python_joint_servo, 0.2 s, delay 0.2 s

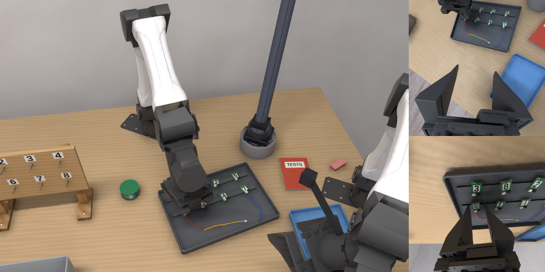R joints 44 5 120 41 87 -12, 273 -97 27, 14 20 -97, -83 56 0, 30. L joints 3 11 99 77 54 51, 323 156 151, -14 -59 -80, -78 56 -27, 75. Camera 732 169 795, -64 -29 -71, -41 91 0
right.servo_j([0.762, 0.089, 2.102, 0.708, 1.519, -0.205])
right.gripper.move(0.030)
left.servo_j([0.057, 0.199, 1.720, 1.352, 0.934, 0.884])
left.gripper.move(0.075)

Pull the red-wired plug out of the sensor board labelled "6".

right.servo_j([0.756, 0.103, 2.113, 0.690, 1.514, -0.206])
